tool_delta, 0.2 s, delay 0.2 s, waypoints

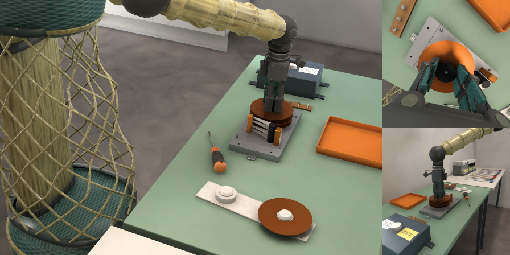R 267 786 1369, 0 100 0, -5 0 -100, 43. Camera 1701, 2 54 84, 100 -3 0

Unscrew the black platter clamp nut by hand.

R499500501500500449513
